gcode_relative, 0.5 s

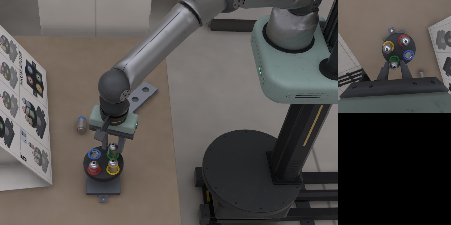R 591 426 109, 0 0 -100, 96 -28 0, 31. Camera 614 1301 1273, -11 -64 -76, -99 7 9

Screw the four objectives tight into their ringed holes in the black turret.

G91 G1 X0.0 Y0.6 Z0.2 A0.1 B0.1 C63.3 S31.0
